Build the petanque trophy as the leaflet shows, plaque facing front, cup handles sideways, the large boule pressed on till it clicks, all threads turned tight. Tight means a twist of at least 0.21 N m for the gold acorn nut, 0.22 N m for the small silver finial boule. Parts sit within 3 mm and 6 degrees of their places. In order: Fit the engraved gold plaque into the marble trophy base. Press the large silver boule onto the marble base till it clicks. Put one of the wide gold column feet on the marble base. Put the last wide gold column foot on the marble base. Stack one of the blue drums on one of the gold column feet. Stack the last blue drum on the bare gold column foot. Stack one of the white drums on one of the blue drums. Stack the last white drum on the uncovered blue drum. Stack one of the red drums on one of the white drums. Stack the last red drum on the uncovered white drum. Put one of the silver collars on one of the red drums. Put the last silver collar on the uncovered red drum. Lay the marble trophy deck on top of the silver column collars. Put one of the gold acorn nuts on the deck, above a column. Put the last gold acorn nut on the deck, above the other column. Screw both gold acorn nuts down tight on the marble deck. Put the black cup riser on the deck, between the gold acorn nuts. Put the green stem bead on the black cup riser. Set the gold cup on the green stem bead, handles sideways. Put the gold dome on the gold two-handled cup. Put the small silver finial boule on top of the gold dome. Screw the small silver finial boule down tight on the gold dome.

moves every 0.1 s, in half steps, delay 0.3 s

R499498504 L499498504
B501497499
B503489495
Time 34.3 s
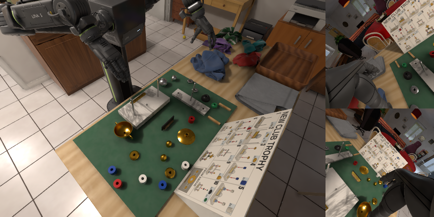C553 R460586359500600500586500448080t513490603i518589604m503590605r489590602l476588586e370560393 L548594423500600500414500552080t513510603i518411604m503410605r489410602l476412586e530544512

R498500500 B506478491
B509467486
B512457482
B514450479
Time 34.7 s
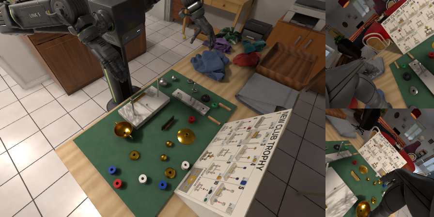C553 R458585357500600500585500447080t513490603i518589604m503590605r489590602l476588586e369560391 L546594421500600500415500552080t513510603i518411604m503410605r489410602l476412586e529544510

B515445477
B516442476
L499498504 B516441475
B515442476
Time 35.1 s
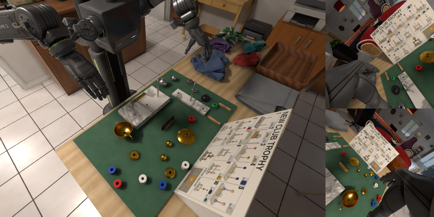C553 R445586336500600500582500443080t513490603i518589604m503590605r489590602l476588586e359560377 L536594395500600501418499557080t513510603i518411604m503410605r489410602l476412586e525544488

B514446477
B513452480
B511461483
L503498508 B508470488
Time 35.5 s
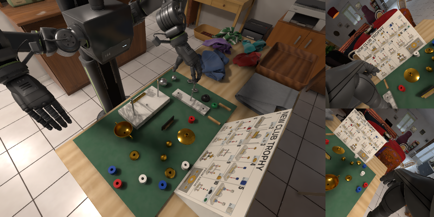C553 R425586310500600500578500437080t513490603i518589604m503590605r489590602l476588586e343560358 L520594363500600501422499563080t513510603i518411604m503410605r489410602l476412586e516544457

B505481492
hold
hold
hold
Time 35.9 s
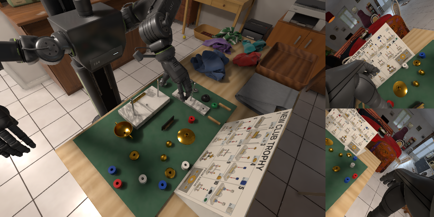C553 R412586295500600500575500434080t513490603i518589604m503590605r489590602l476588586e331560346 L510594343500600501425499566080t513510603i518411604m503410605r489410602l476412586e509544436

hold
hold
hold
hold
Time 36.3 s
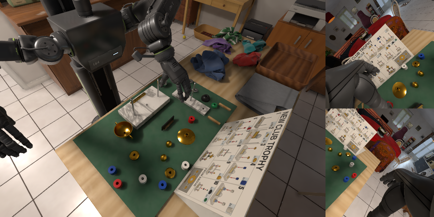C553 R411585296500600500575500434080t513490603i518589604m503590605r489590602l476588586e329560345 L510594343500600500425500566080t513510603i518411604m503410605r489410602l476412586e508544433

hold
hold
hold
hold
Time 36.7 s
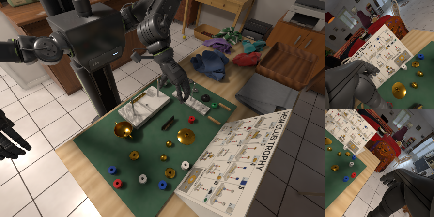C553 R411586295500600500575500434080t513490603i518589604m503590605r489590602l476588586e329560344 L509594342500600501425499566080t513510603i518411604m503410605r489410602l476412586e508544433

hold
Rr500499500
Ri501500500m501500500r500483501l501493503
Ri502500500r501456489l503469505
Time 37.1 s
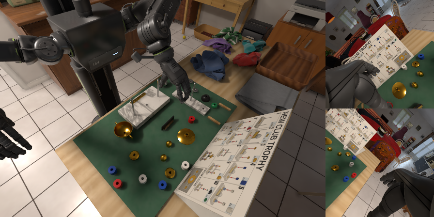C553 R411586295500600500575500434080t513490603i518589604m503590605r489590602l476588586e329560344 L509594342500600501425500566080t513510603i518411604m503410605r489410602l476412586e508544433

Rm502500500r502448464l506449488
Rr502466456l505455464
Rr501488467l504479461
Rl500497477
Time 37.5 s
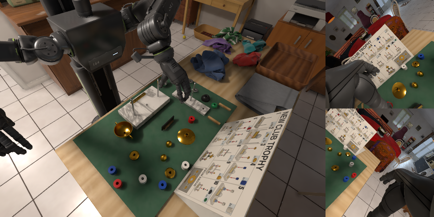C553 R411586295500600500575500434080t513490603i519589604m504590605r490556598l478566591e329560345 L509594343500600501425500566080t513510603i518411604m503410605r489410602l476412586e508544433

Rr500500496l500500495
Rt500502501i500495501m500497500r500500498l500500498 L501500506500502500500
Rt500508501i500489501m500492500 L501508522500510500500
Rt500511501i500486501m500488500r500500499 L504520542500520500500
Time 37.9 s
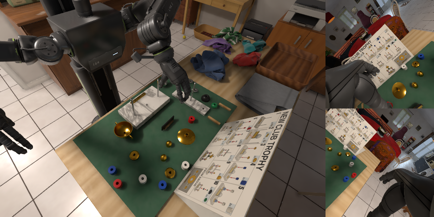C553 R411586295500600500575500434080t513489603i520589604m505590605r491533557l482533552e329560345 L509594342500600501425500566080t513510603i518411604m503410605r489410602l476412586e508544433

Rt500512500i500488500m500488500 L505532564500532500500
Rt500512500i500489500m500488500 L506540582500542500500
Rt500513500i500489500m500488500 L505546592500548500500
Rt500514500i500489500m500488500 L504550596500552502500e557534603
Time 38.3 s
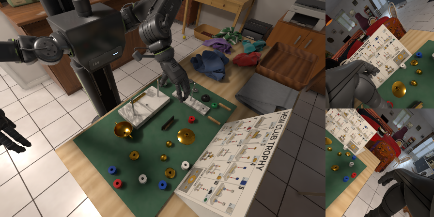C553 R411586295500600500575500434066t513499605i520576606m505580605r491533555l482533551e329560344 L509596346500600501429500571080t513510603i518411604m503410605r489410602l476412586e509545435

Ri500495500m500490500 L502552597500552502500e551540604
Rt500503500i500496500m500495500 L500554597500552502500e545544605
Rt500503500m500497500 L500556599500552502500e539550606
Rt500507499i500494499m500496499l501500499 L500558601500554502500
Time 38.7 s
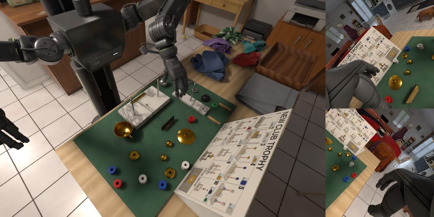C553 R411586295500600500575500434036t513514605i520562606m505565605r492533555l482533551e329560344 L510603359501600500449500586080t513510603i518411604m503410605r489410602l476412586e518548450

Rt500501500i500499500m500499500 L502556599500554500500
Rt500499500i500501500 L502556599500554500500
Rt500498500 L502554597500552500500
L500554597500552502500
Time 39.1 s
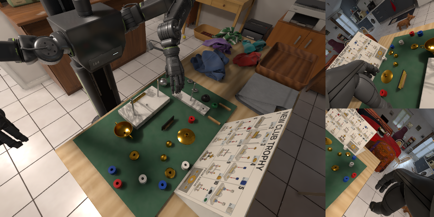C553 R411586295500600500575500434025t513520604i520558605m505559605r492533555l482533550e329560344 L510612374500600500475500597080t513510603i518411604m503410605r489410602l476412586e525555466

L499556595502552502500
L500556597502552502500
L498556597500554500500
L494558598500554500500
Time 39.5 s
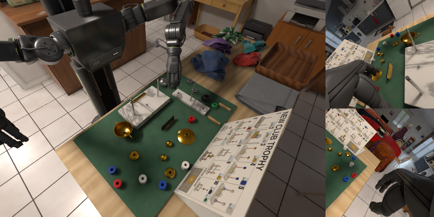C553 R411586295500600500575500434029t513519604i520560605m505560605r492533555l482533550e329560344 L510620388500600500503500600080t513510603i518411604m503410605r489410602l476412586e527565483

L489558596500554500500
L485558593500554500500
L480558590502552502500
L478556584502550502500
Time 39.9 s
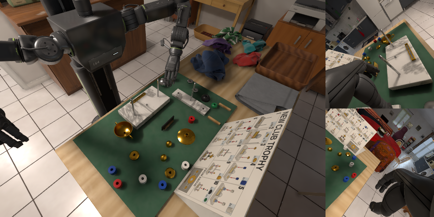C553 R411586295500600500575500434029t513519604i520560605m505560605r492533555l482533550e329560344 L510629403501600499531500595080t513510603i518411604m503410605r489410602l476412586e526575497

L478550574502544502500
L480540559500536500500
L487526538500524500500
hold
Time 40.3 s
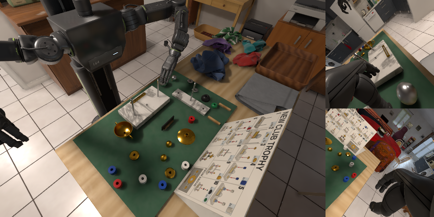C553 R411586295500600500575500434029t513519604i520560605m505560605r492533555l482533550e329560344 L507638416500600500556500583080t513510603i518411604m503410605r489410602l476412586e522582507

hold
hold
L498500502
hold
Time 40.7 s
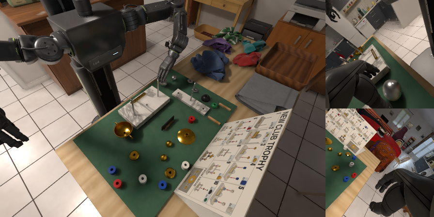C553 R411586295500600500575500434029t513519604i520560605m505560605r492533555l482533550e329560344 L505642422500600499566500575080t513510603i518411604m503410605r489410602l476412586e519585511

hold
hold
R498498502 L498498502
R497498505 L499498504
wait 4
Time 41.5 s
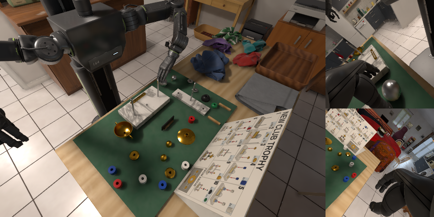C553 R411586295500600500575500434029t513519604i520560605m505560605r492533555l482533550e329560344 L505642423500600500566500575080t513510603i518411604m503410605r489410602l476412586e519585511

hold
R500502500502500498500
R504510497505504493500e501518490
R511526494512506486500e501538480
R523542491521510479500e503560467
R541562488531512473500e512580454
